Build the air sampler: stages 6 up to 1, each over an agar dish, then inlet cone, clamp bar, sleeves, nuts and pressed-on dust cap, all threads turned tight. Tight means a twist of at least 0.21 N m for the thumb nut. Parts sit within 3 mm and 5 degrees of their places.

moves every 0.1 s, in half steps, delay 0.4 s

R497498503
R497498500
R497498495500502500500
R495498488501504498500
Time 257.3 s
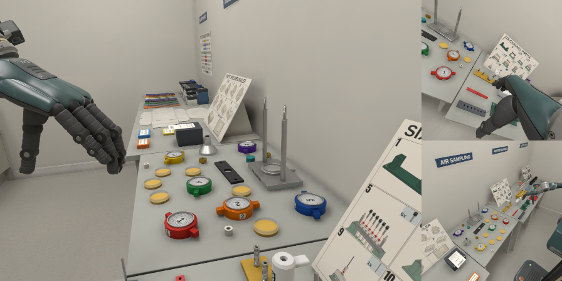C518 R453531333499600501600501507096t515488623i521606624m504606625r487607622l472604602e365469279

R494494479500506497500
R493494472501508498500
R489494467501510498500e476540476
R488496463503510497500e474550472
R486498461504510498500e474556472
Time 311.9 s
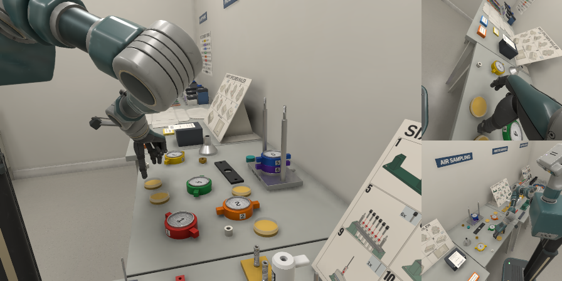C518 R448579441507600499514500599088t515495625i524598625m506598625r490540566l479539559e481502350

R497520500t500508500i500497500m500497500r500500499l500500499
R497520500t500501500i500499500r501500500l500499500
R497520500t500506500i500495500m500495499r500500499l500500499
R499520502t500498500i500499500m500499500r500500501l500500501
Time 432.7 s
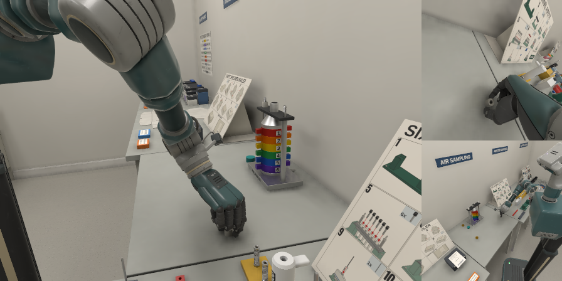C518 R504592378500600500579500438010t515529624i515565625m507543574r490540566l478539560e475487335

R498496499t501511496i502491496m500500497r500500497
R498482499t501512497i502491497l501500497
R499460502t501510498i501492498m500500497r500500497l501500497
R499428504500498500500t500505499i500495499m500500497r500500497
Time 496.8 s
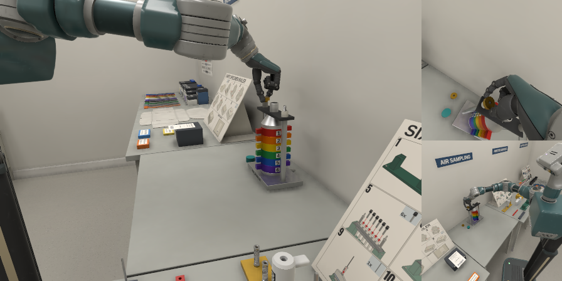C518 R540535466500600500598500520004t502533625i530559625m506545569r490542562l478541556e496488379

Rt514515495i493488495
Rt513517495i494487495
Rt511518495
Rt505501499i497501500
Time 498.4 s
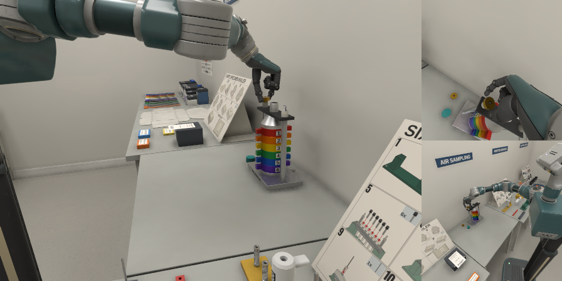C518 R540535466500600500598500521010t499529625i533563625m506545569r490542562l478541556e496488379

Rt514510498i493490496
Rt514512496i493489495
Rt514513496i493489495
Rt514514495i493488495
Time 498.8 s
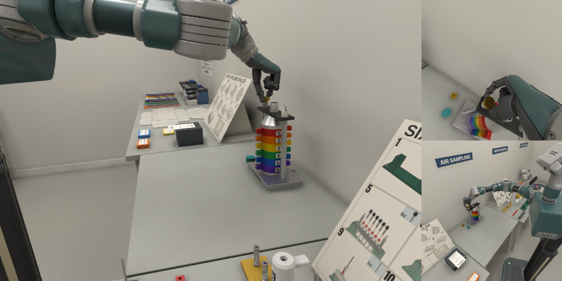C518 R540535466500600500598500521004t502533624i530559625m506545569r490542562l478541556e496489379

Ri493487495
Rt511517494
Rt509518495
R496498502t503500499i498503500
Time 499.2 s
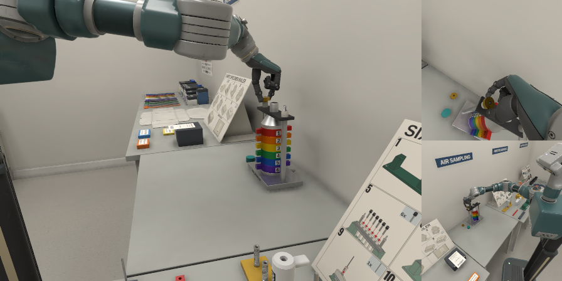C518 R540535466500600499598500521010t508528625i525562625m506545569r490542562l478541556e496488379

Rt502497499i498506500
Rt500496499i500506500
Rt493498500i506503500
Rt486502500i513498500
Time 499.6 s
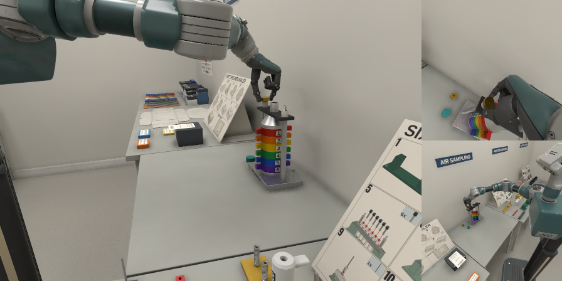C518 R540536466500600499598500521013t517526625i516564625m506545569r490542562l478541556e496489379

Rt482507500i516493500
Rt487509500i512492500
Rt497510500i504490499
R497500500t506513499i495487497
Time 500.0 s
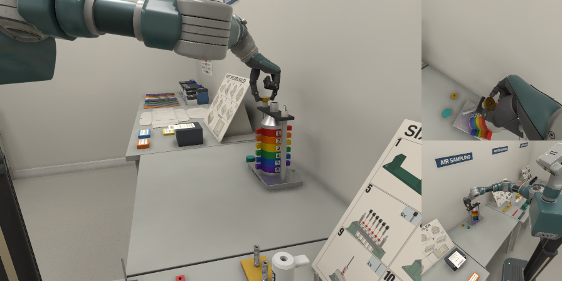C518 R540535466500600500598500521020t516523624i517570625m506545569r490542562l478541556e496489379

Rt511515498i491485495
Rt514511499i493489496
hold
Rt514511498i493490496
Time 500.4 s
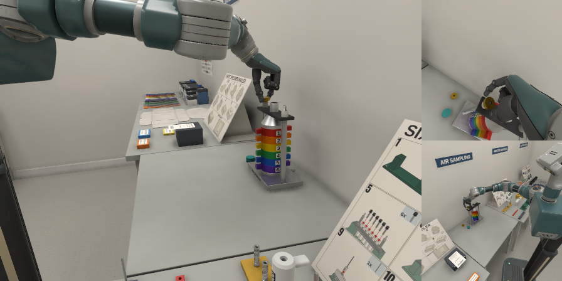C518 R540535466500600500598500521008t499531624i533562625m506545569r490542562l478541556e496489379

Rt514512497i492489496
Rt514512496i491489495
Rt515514496
Rt514516495i493487495
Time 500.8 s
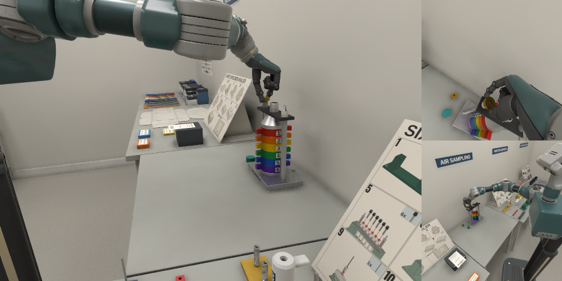C518 R540535466500600499598500521006t502531625i530559625m506545569r490542562l478541556e496489379

Rt513517495i495486495
hold
Rt504501499i497502500
Rt502498499i498505500
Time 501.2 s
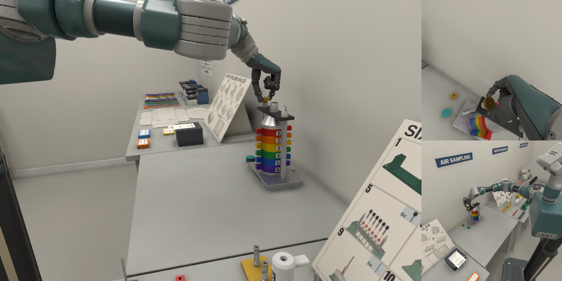C518 R540536466500600500598500521012t508527625i523563625m506545569r490542562l478541556e496489379

Rt502497499i499505500
Rt497498500i504504500
Rt489501500i511500500
Rt483505500i516495500
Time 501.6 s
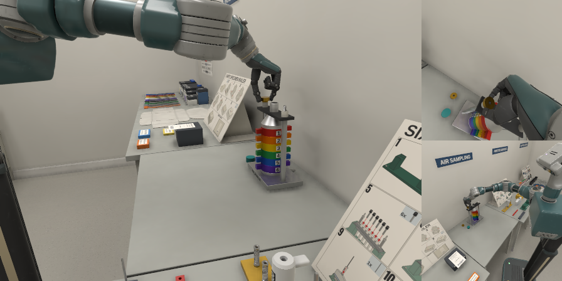C518 R540536466500600499598500521014t517526625i516565625m506545569r490542562l478541556e496489379

Rt484508500i515492500
Rt492509500i507491499
Rt503512499i498488498
Rt511515498i492485496
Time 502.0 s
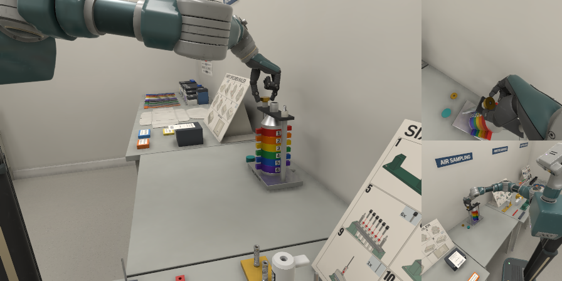C518 R540536466500600500598500521019t514523624i519570625m506545569r490542562l478541556e496489379

Rt514511499i492488496
hold
Rt513510499i493490496
Rt513511498i493490496
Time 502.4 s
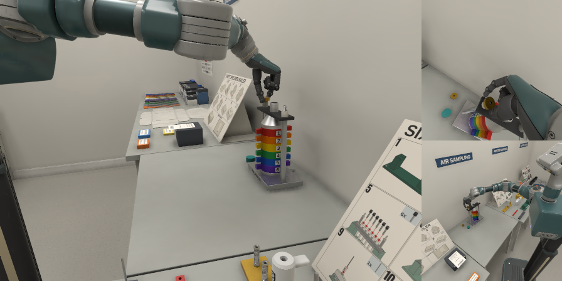C518 R540536466500600500598500521005t500532624i532560624m506545569r490542562l478541556e496489379

Rt514511497i493490495
Rt515512496i493489495
Ri493489495
Rt515514495i494488495
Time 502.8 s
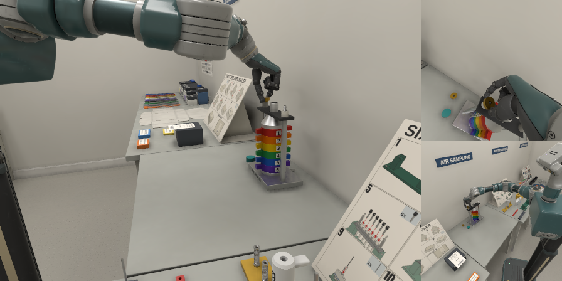C518 R540536466500600500598500521005t503532625i529559625m506545569r490542562l478541556e496489379

Ri495487495
Rt509516495i497487495
Rt506510497i498492497
Rt505501500i499502500
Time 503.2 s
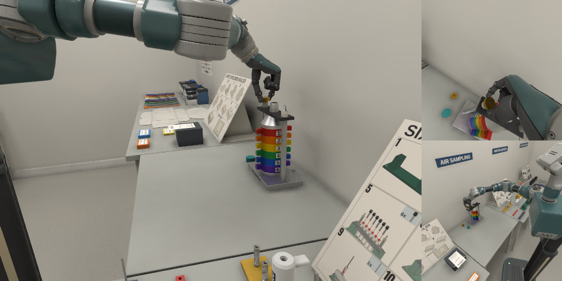C518 R540536466500600500598500521010t506529624i523562625m506545569r490542562l478541556e496489379

Rt505496500i500506500
hold
Rt503497500i499504500
Rt502499500
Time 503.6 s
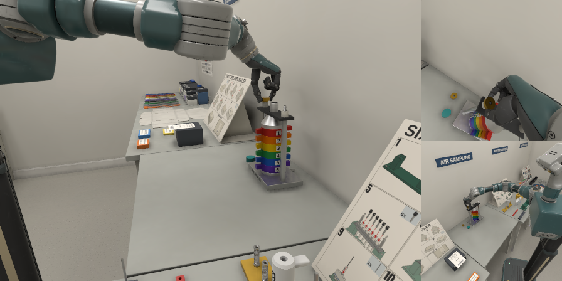C518 R540536466500600500598500521013t510527624i518564625m506545569r490542562l478541556e496489379

Ri498501500
Rt499500500i500499500
Rt499500500i499500500m500499503r500499501l500499501
Rm500499505r500498504l500500502
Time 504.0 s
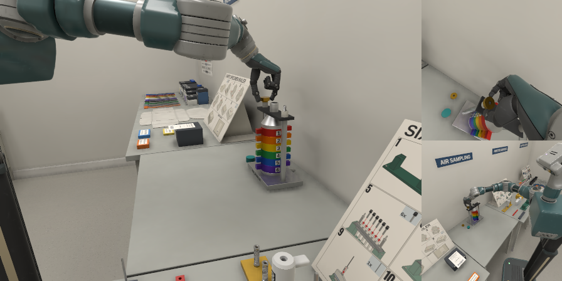C518 R540536466500600500598500521019t514523624i518570625m506545569r490542562l478541556e496489379

Ri498502500l501498503
Rt500504500i499497500
R494498500503500500500
Rt500504500
R494498500t501499500i500497500
